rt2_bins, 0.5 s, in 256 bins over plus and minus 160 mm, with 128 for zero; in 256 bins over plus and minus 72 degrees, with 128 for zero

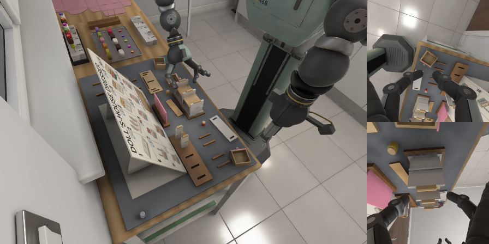R 426 -108 898, 11 57 -82, -98 20 0, 66, tips 0 -43 142, 23 101 131, 0 41 143, -23 98 133. L 445 276 1011, 0 0 -100, 100 2 0, 16, tips 0 17 145, 23 -103 129, 0 -16 147, -23 -103 129. Base. Camera 834 341 1471, -40 -43 -81, -78 63 5

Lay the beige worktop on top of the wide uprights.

0 128 128 139 128 128 128 120 128 127 128 128 128 128 128 128 128 128 126 129 128 128 128 128 128 128 223 128 128 128 128 128 128 128 128 128 128 128 128 128 128 128
